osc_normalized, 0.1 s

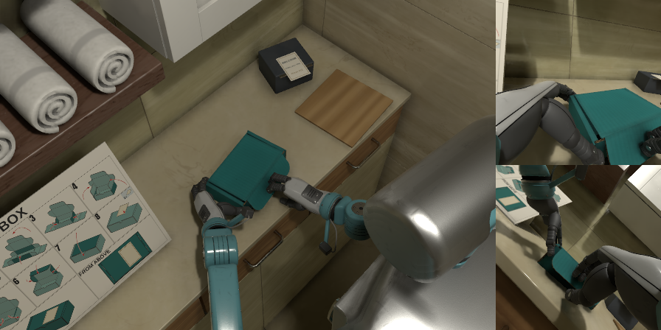R 447 -92 897, 64 7 -76, 75 14 65, 28, tips 15 25 124, 22 67 125, 4 69 126. L 532 0 904, 16 -73 -67, -98 -16 -7, 96, tips 15 15 121, 22 -112 120, 4 -109 124. Base. Camera 30 366 2010, 40 -35 -84, -71 -71 -4

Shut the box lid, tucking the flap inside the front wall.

[0.017, 0.004, 0.012, 0.007, -0.023, -0.005, 0.41, 0.000, 0.000, 0.000, 0.000, 0.000, 0.000, 0.000, 0.000, 0.000, 0.000, 0.000, 0.000, 0.000, 0.000, 0.000, -0.98, 0.000, 0.000, 0.000, 0.000, 0.000, 0.000, 0.000, 0.000, 0.000, 0.000, 0.000, 0.000]
